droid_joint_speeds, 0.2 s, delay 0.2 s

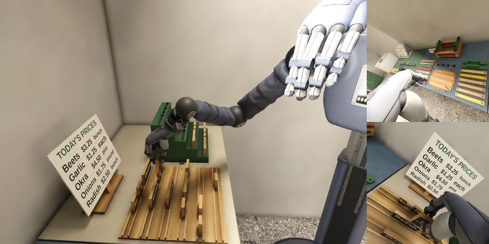R joints 10 40 9 102 14 -89 43, 504 -514 176, 1 0 -100, 67 -75 1, 7, tips 15 36 124, 23 58 126, 7 58 125, -10 42 57, -22 41 52. L joints 118 7 -81 87 81 -97 79, 505 -68 535, 0 0 -100, -100 0 0, 96, tips 15 12 123, 21 -106 124, 4 -106 125, -13 -107 122, -28 -104 102. Torso joints 803. Base. Camera 900 52 633, -62 -67 -41, -72 69 -3

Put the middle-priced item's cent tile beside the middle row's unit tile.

[-0.76, 0.00, 0.86, 0.35, 0.35, 0.07, -0.29, 1.00, 0.000, 0.000, 0.000, 0.000, 0.000, 0.000, 0.000, 0.000, 0.000, 0.000, 0.000, 0.000, 0.000, 0.000, 0.000, 0.00, 0.00, 0.00, 0.00, 0.00, 0.00, 0.00, 0.00, 0.000, 0.000, 0.000, 0.000, 0.000, 0.000, 0.000, 0.000, 0.000, 0.000, 0.000, 0.000, 0.000, 0.000, 0.000, 0.000, 0.000, 0.000, 0.00]
